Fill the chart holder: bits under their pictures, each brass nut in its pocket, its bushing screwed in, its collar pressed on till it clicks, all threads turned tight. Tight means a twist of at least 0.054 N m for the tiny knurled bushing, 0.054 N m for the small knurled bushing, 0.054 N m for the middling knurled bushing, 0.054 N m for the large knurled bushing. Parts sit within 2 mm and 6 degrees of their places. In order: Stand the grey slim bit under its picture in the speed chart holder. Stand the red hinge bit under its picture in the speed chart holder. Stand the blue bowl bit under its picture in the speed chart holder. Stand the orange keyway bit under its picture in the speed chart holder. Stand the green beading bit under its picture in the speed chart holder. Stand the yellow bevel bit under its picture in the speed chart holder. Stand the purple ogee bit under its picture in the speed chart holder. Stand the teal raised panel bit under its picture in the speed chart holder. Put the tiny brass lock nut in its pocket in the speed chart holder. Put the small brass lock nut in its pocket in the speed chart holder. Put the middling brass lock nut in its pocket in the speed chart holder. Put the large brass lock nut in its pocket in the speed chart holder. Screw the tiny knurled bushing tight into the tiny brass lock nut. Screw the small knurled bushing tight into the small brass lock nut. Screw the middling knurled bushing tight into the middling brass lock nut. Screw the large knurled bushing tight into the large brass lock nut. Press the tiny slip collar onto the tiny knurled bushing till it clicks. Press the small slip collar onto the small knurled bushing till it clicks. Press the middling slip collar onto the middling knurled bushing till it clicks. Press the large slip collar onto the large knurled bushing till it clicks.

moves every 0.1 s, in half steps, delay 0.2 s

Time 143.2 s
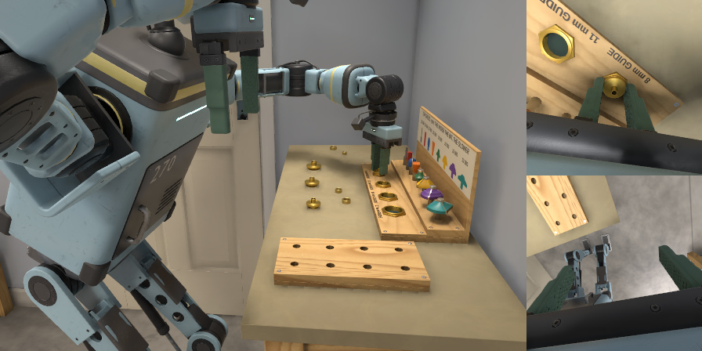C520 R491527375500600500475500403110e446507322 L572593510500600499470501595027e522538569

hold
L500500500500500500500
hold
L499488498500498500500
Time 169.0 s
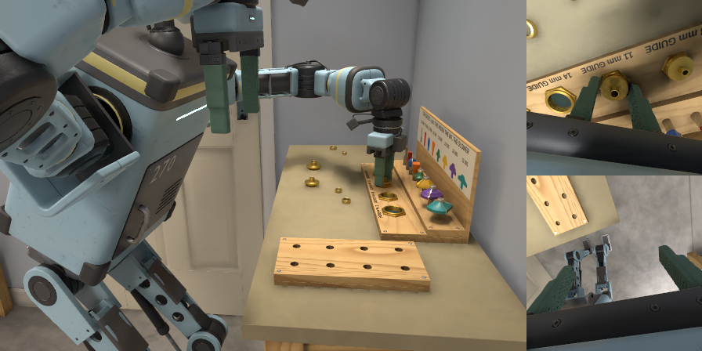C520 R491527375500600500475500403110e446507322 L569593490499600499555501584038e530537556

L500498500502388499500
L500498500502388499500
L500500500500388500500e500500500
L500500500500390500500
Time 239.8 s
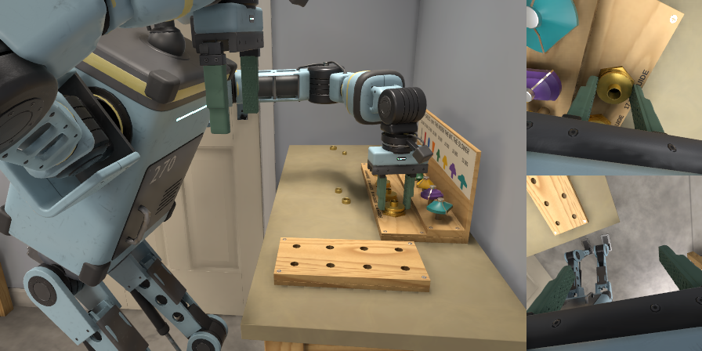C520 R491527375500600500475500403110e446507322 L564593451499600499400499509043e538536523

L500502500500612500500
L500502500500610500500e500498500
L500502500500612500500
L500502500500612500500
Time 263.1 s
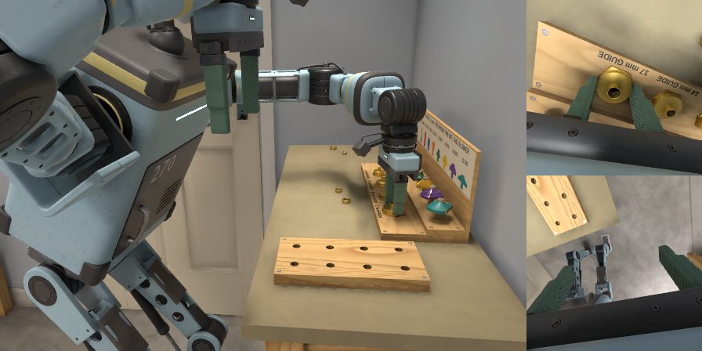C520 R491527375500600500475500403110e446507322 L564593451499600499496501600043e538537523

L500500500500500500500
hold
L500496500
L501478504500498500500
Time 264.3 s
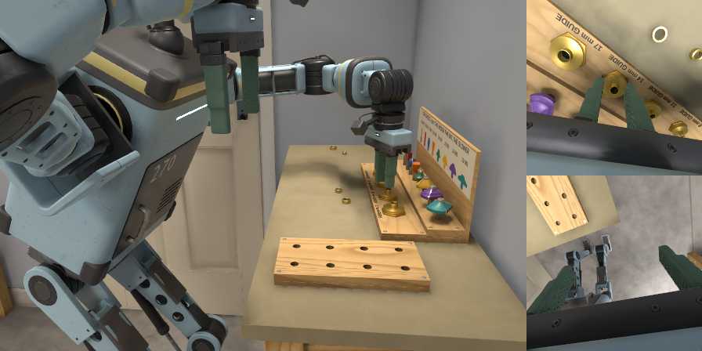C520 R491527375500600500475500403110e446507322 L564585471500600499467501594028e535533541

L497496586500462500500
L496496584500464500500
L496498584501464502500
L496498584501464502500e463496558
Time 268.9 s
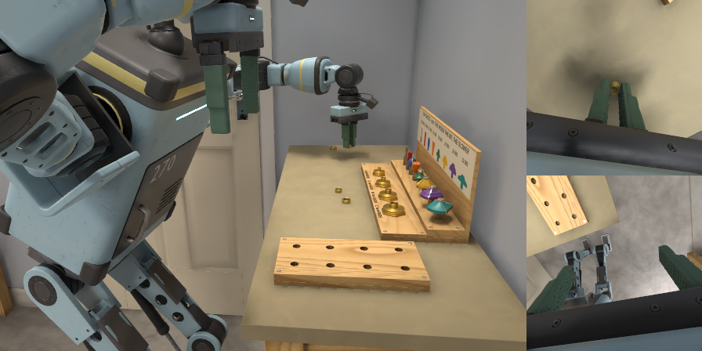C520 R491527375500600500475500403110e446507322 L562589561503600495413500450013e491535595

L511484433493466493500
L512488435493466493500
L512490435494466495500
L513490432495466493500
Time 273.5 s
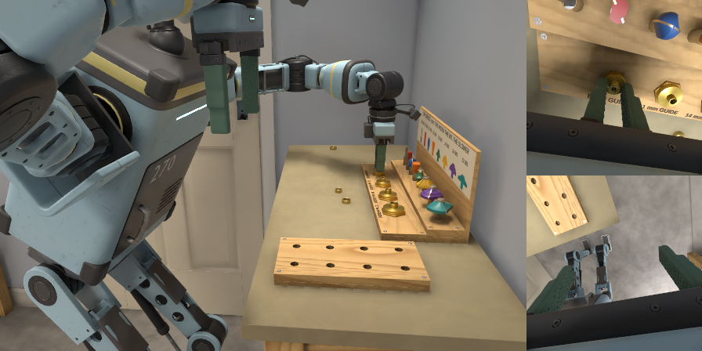C520 R491527375500600500475500403110e446507322 L572591510500600499487499401019e522534569

L500488500
L500490500
L500494500
hold
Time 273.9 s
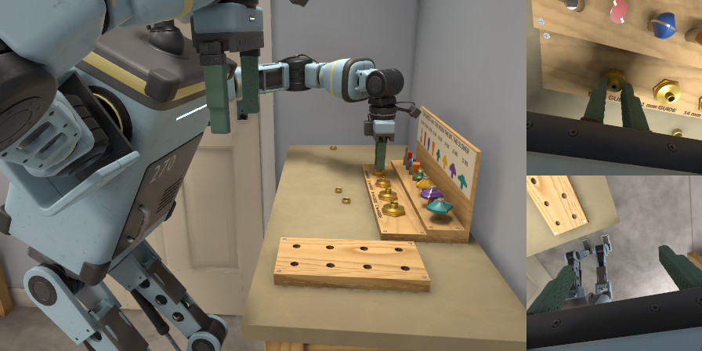C520 R491527375500600500475500403110e446507322 L572589510500600499487499401019e522533569

L500500500500500500491
hold
hold
L500502500
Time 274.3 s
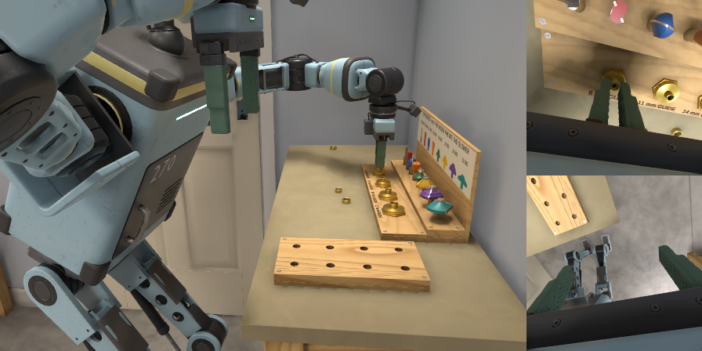C520 R491527375500600500475500403110e446507322 L572589510500600499487499401012e522533569

L500508500
L500510500
L500510500
L500514500
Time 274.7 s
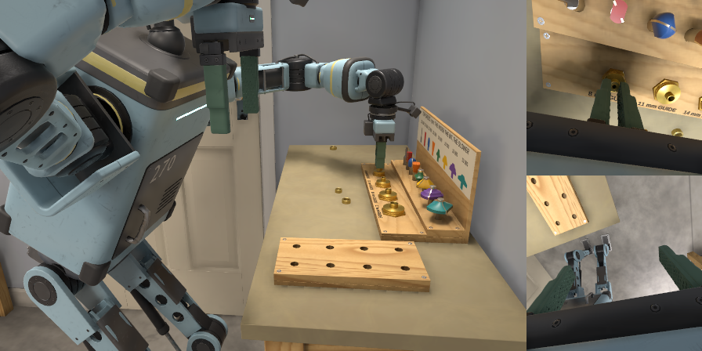C520 R491527375500600500475500403110e446507322 L572589510500600499487499401010e522533569

L500518500
L500522500
L500526500
L500530500
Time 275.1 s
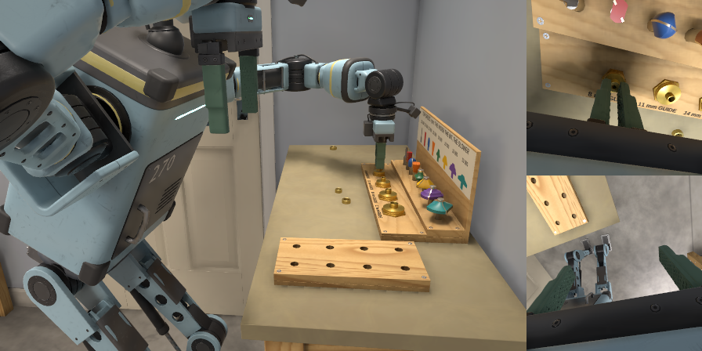C520 R491527375500600500475500403110e446507322 L572589510501600499488499401010e522534569

L500536500
L500540500
L500542500
L500546500
L503504500
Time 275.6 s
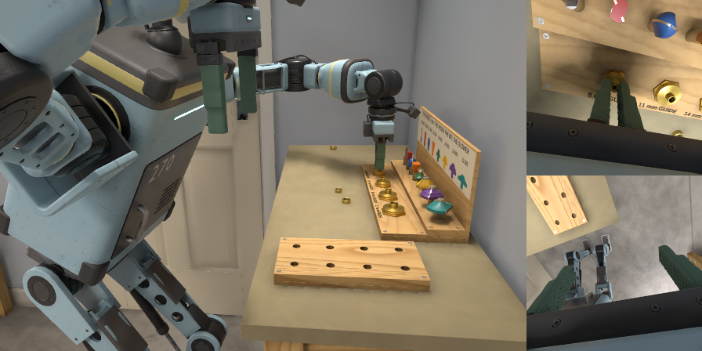C520 R491527375501600500475500403110e446507322 L572590510501600499488499401010e522534569

hold
hold
hold
hold
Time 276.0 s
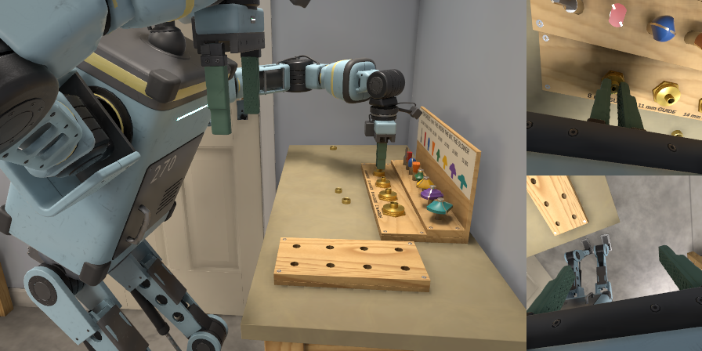C520 R492527375500600500475500403110e446507322 L573590510500600499487499401010e522534568

hold
L489488495501498502500
L477472489501496502500
L456474473500490500500
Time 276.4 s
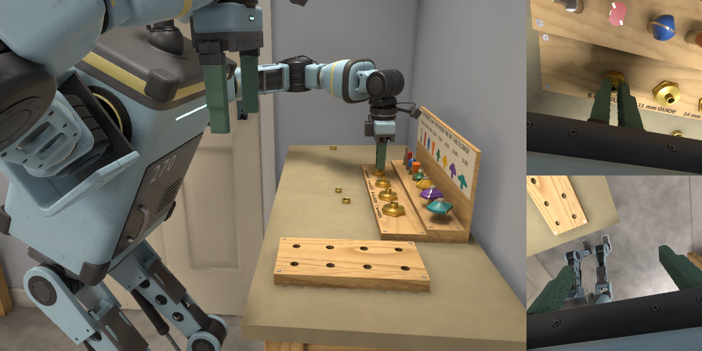C520 R491527375500600500475500403110e446507322 L572590510500600499488499401010e522534568

L431490459500482500520
L417500449500480500500
L416502447498478501500e502492496
L418506448498480501500
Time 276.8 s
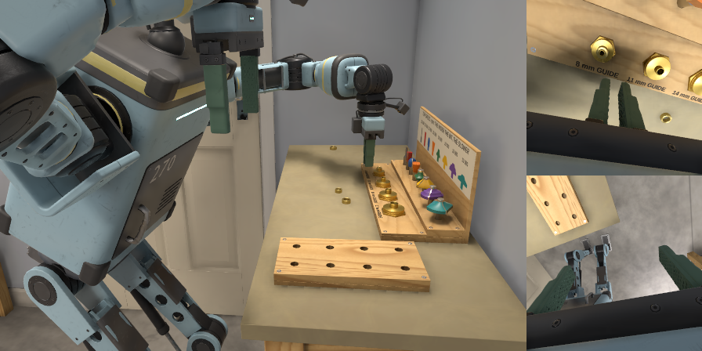C520 R491527375500600500475500403110e446507322 L561586503500600500497500400020e522533569

L423508452500482500500
R500502500 L445518468501486502500
L471522484498492501500
L488518494
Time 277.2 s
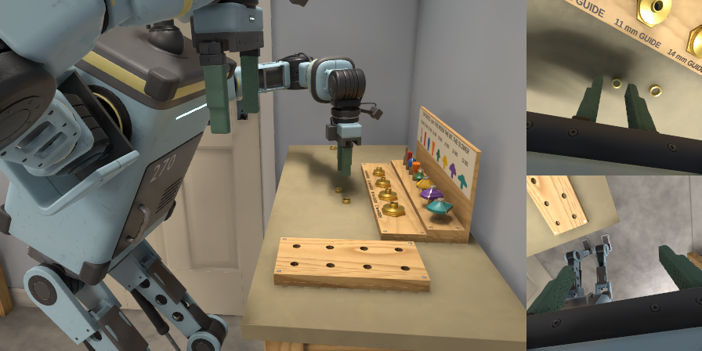C520 R491527375500600500475500403110e446507322 L545587494500600500510500400030e523532568

hold
hold
hold
L503518500501500502500
L504536499
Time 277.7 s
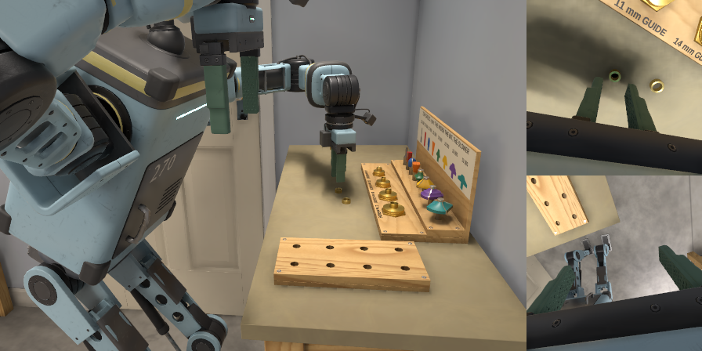C520 R491527375500600500475500403110e446507322 L541590492499600499513499401030e523534567

L504542499
L503534500
L500520500
L500508500
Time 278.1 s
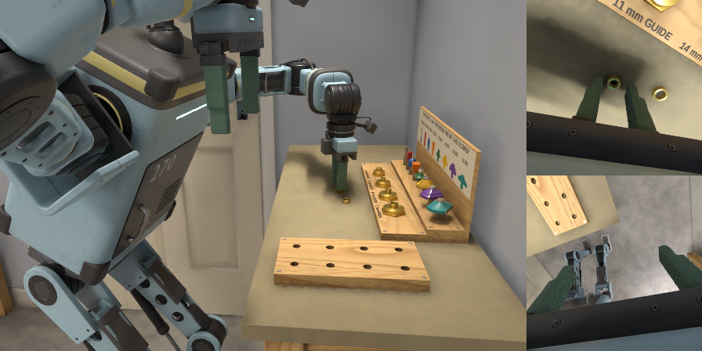C520 R491527375500600500475500403110e446507322 L542596492499600500514500401030e524536566

hold
hold
L500500500500500500470
hold
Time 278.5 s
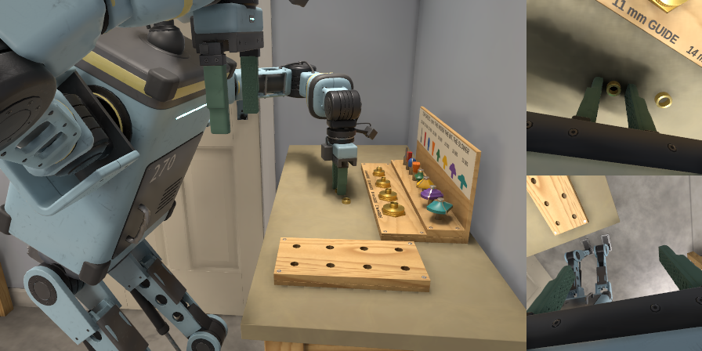C520 R491527375500600500475500403110e446507322 L542599492499600499514500401030e524538566

hold
hold
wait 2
L503480500500498497500
L512460499
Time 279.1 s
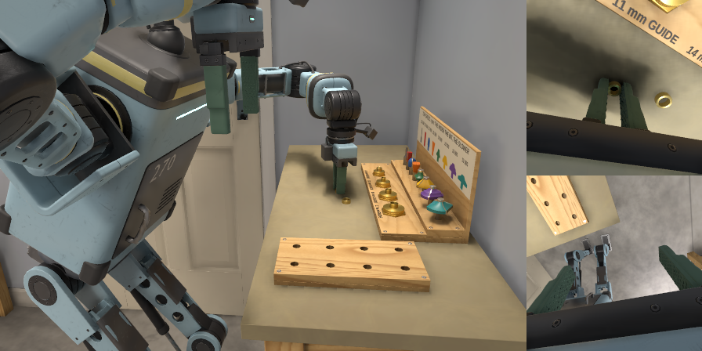C520 R491527375500600500475500403110e446507322 L542599492499600499514500401016e524538566

L535446497501490492500e506470491
L556442496503484483500e510466483
L571448496505480479500
L575462495506478478500
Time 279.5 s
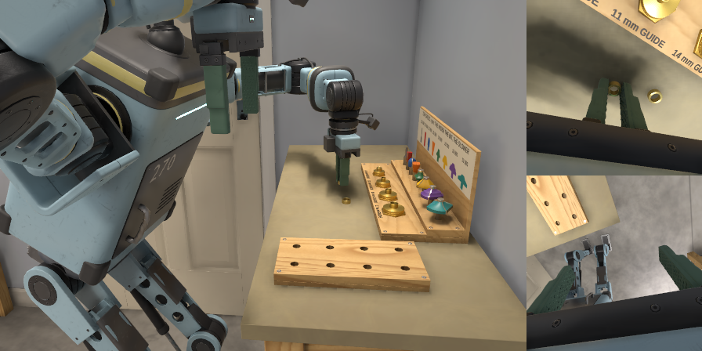C520 R491527375500600500475500403110e446507322 L544593492501600500515500401016e524534565

L578476496508478477500
L575490498508480477500
L553508499506486484500
L529518499503492490500
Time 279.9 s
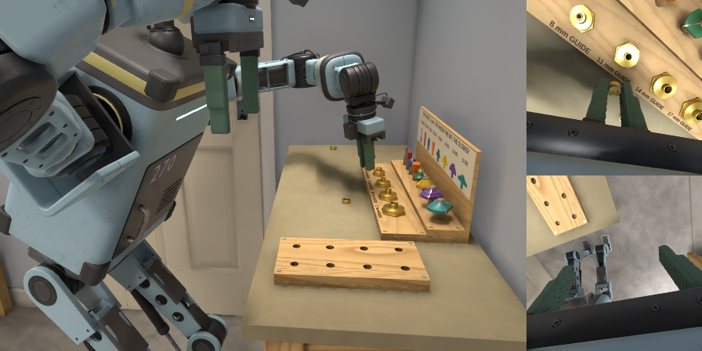C520 R491527375500600500475500403110e446507322 L561583490517598506532500405016e527530560

L512516499
hold
hold
hold
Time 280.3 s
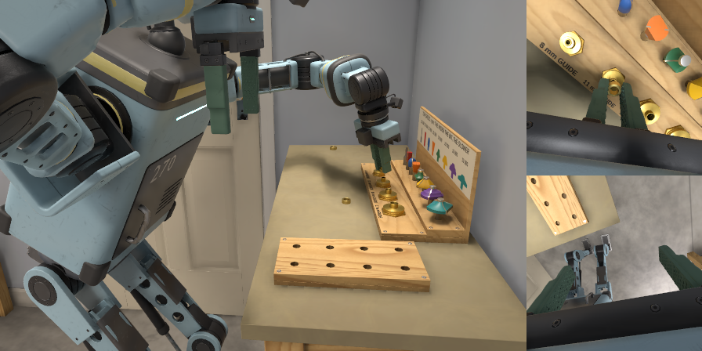C520 R491527375500600500475500403110e446507322 L569585490524596510539500408016e529531556

hold
hold
L498500501
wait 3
L500504500
L500508500
L500510500e500500500
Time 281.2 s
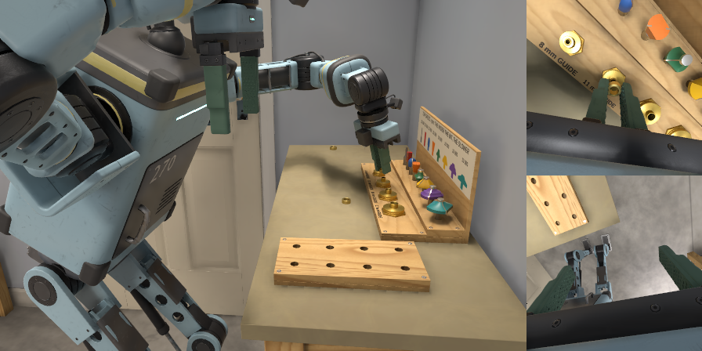C520 R491527375500600500475500403110e446507322 L569585490524596510539500408016e529531557

L501510502e500500500
L500510500499500498500e498498504
L500512500e498500504
L500512500e500504500
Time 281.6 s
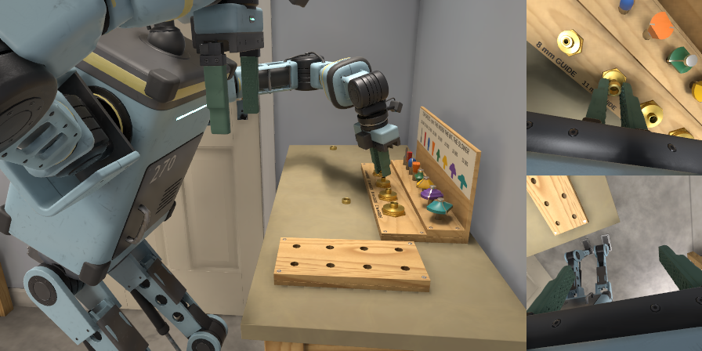C520 R491527375500600500475500403110e446507322 L569587490524596510539500408016e529531557

L501510502
L504504502
L507502503
hold
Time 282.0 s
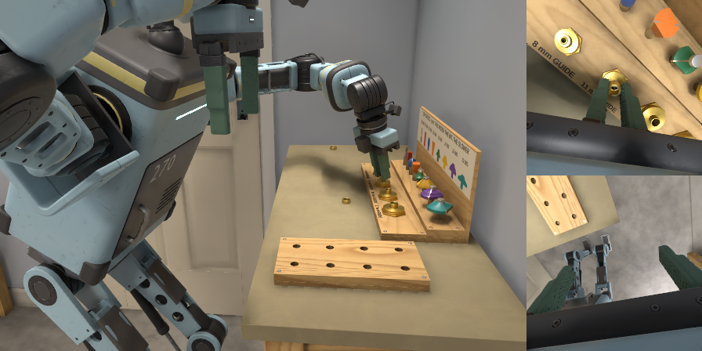C520 R491527375500600500475500403110e446507322 L569589490525596510539499408016e529532557

L504502502497500507500
L504502502492500520500
L504504502488500531500
L501504502486500535500
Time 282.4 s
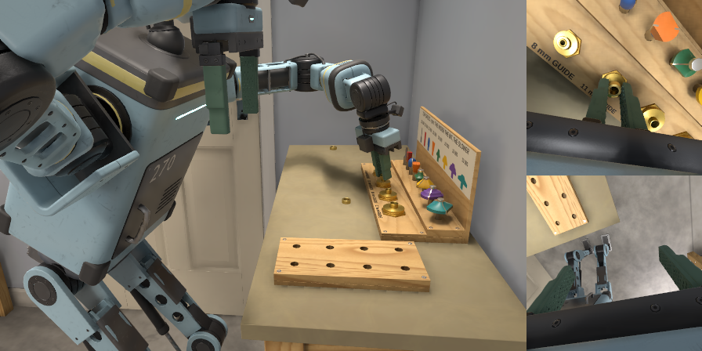C520 R491527375500600500475500403110e446507322 L570589491521597508539499408016e529532557

L501504502487500527500
L497508500
L497512500500500503500
L497514500
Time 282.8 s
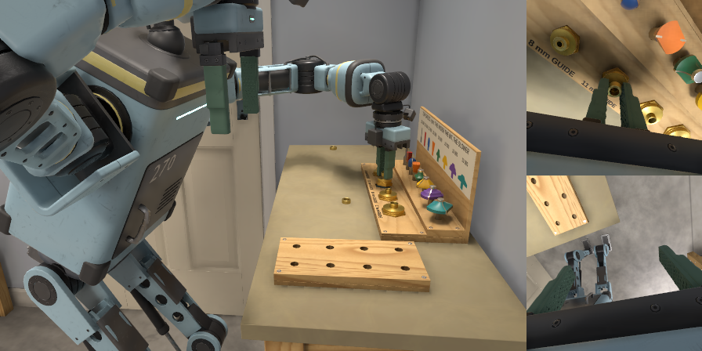C520 R491527375500600500475500403110e446507322 L570589491501600499539499408016e529534556

hold
hold
L501508502
hold
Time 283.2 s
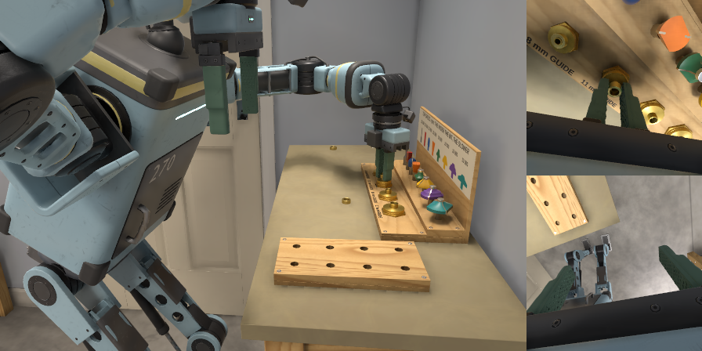C520 R491527375500600500475500403110e446507322 L569590490500600499539499408016e529534556

hold
L501504502
L498500501
L498498501
hold
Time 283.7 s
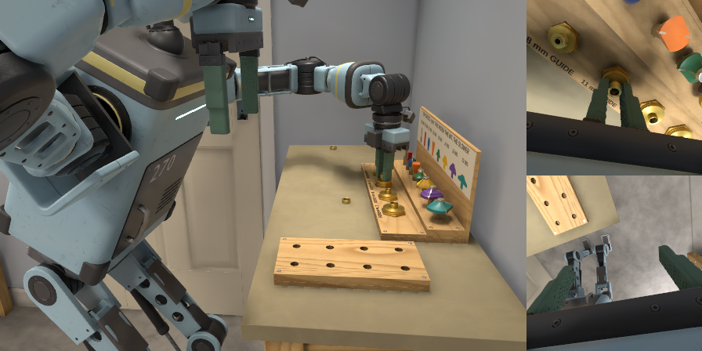C520 R491527375500600500475500403110e446507322 L569590490500600499539499408016e529534556

hold
hold
hold
L500498500504500492500
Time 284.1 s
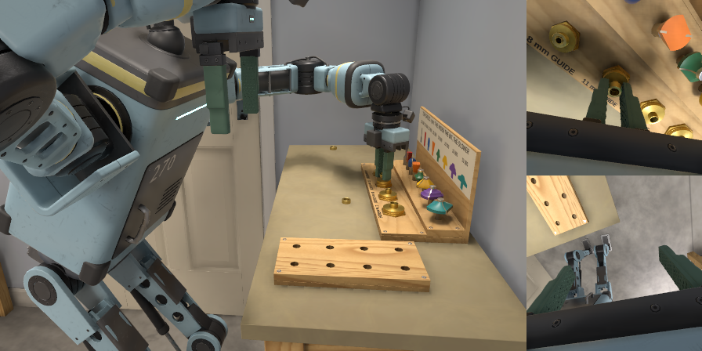C520 R491527375500600500475500403110e446507322 L569590490500600499539499408016e529534556

L500496500507500483500
L502496499510500476500
L502500499512500472500
L502500499512500472500
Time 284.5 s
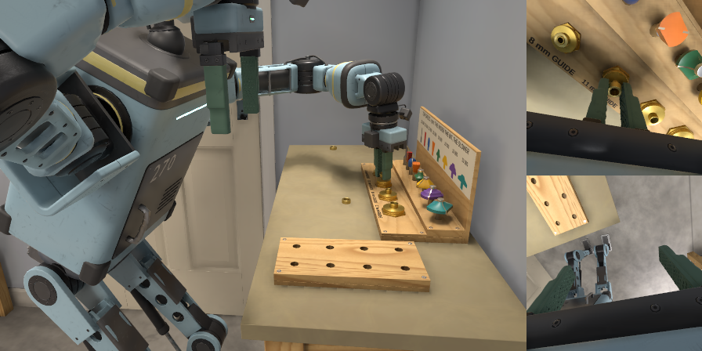C520 R491527375500600500475500403110e446507322 L569590490508600503539499408016e529534557

L502502499508500477500
L502506499505500487500e500494500
L500510500
L503508500
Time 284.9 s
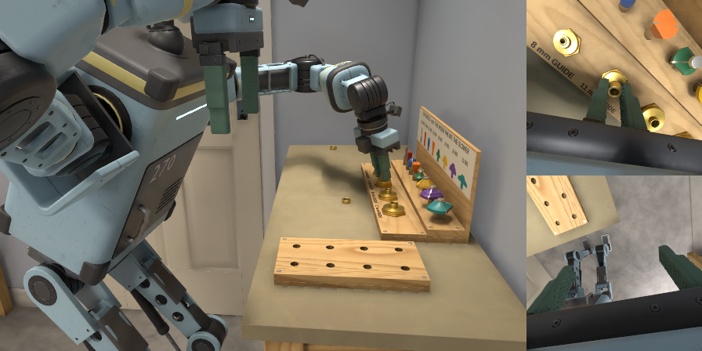C520 R491527375500600500475500403110e446507322 L569590490525596509539499408016e529533557

L506508501
L507508503
L510508503500500503500
L507510503493500515500
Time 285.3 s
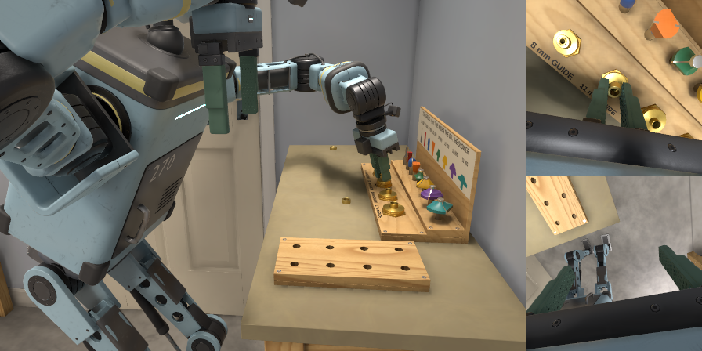C520 R491527375500600500475500403110e446507322 L569590490527596511539499408016e529532557

L504510502488500528500
L502510503486500535500
L501512502487500534500
L498512501492500523500
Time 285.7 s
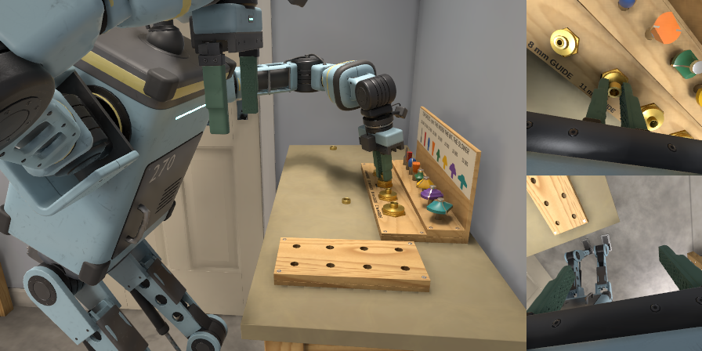C520 R491527375500600500475500403110e446507322 L570590490514599505539499408016e529533557

L497516500
L497518500
L497520500
hold
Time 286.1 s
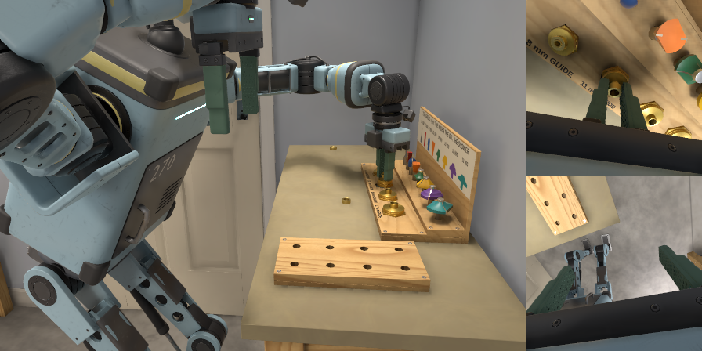C520 R491527375500600500475500403110e446507322 L570590490502600500539499408016e530534556

L503502500
hold
L503502500500500500500
hold
hold
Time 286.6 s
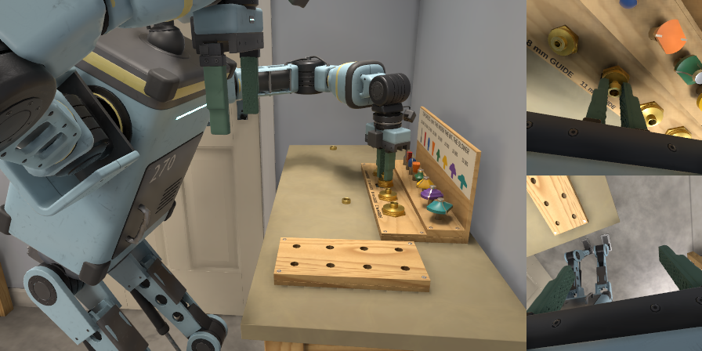C520 R491527375500600500475500403110e446507322 L570590490501600500539500408016e530534556

hold
L501504502498500501500
hold
L501506502
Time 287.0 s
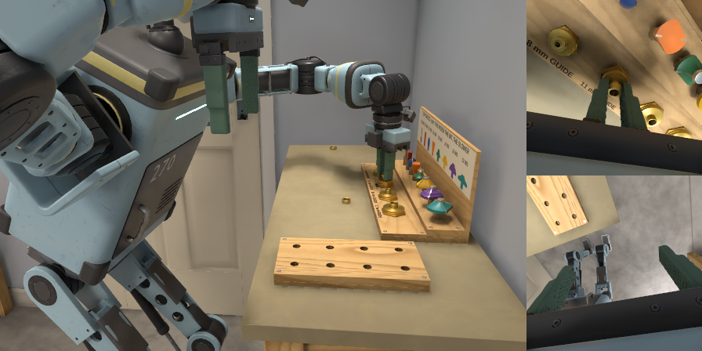C520 R491527375500600500475500403110e446507322 L570590490502600500539500408016e530534556

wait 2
L500506503
L501506502
L503506500
hold
L500506500
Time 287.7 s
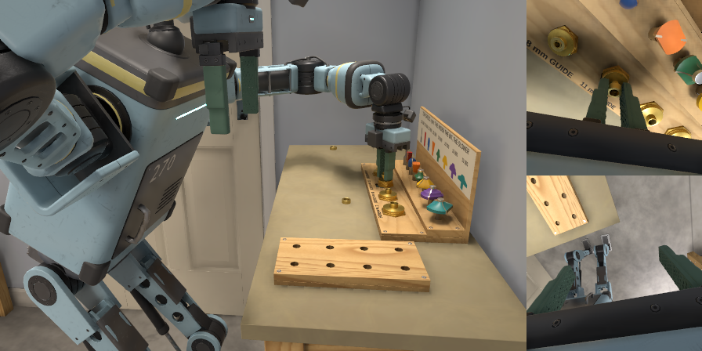C520 R491527375500600500475500403110e446507322 L570590490501600500539499408016e530534556

L497506500
L498506501
hold
hold
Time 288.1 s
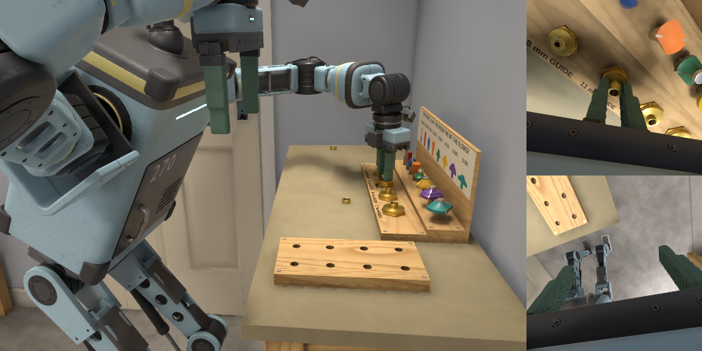C520 R491527375500600500475500403110e446507322 L570590490502600500539499408016e530534556

L498506504
L501506504
hold
L502506503
L505506504
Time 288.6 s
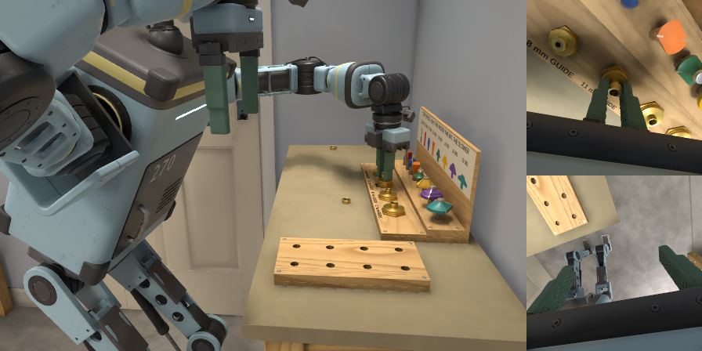C520 R491527375500600500475500403110e446507322 L570590491502600499539499408016e529534556

L506506501
L504506499
L502506496
L501506494
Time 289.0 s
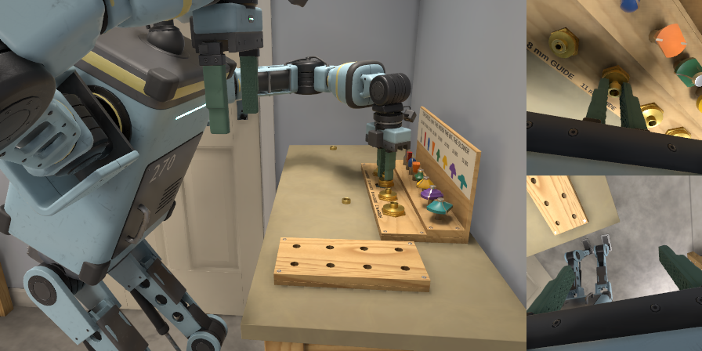C520 R491527375500600500475500403110e446507322 L571590491501600500539499408016e530534556

L500506493
L497504492
L496504491
L495506489
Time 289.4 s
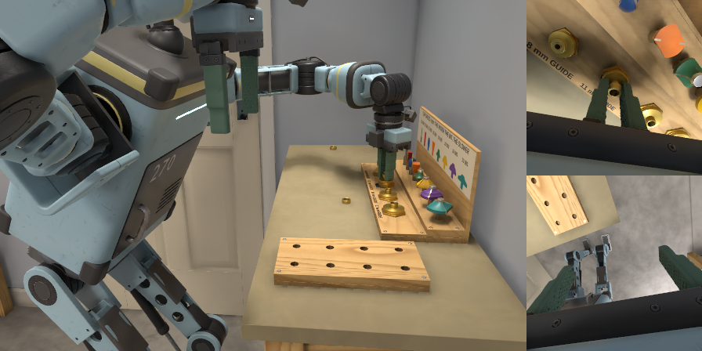C520 R491527375500600500475500403110e446507322 L571590491501600500539500408016e530534556

L495506489
L494506492
L497504495498500501500
L500504500
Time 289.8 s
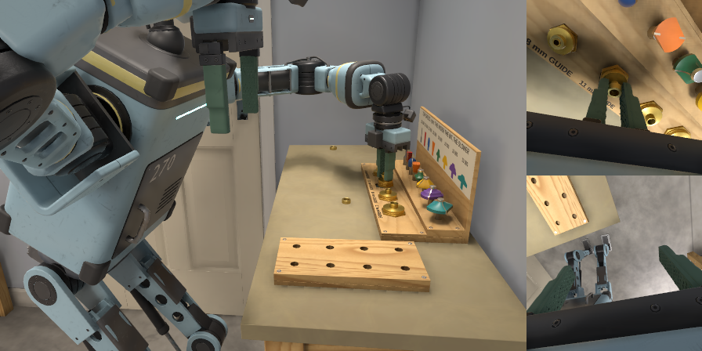C520 R491527375500600500475500403110e446507322 L570590490502600501539500408016e530534555

hold
L500504497
L500504497
L499504498
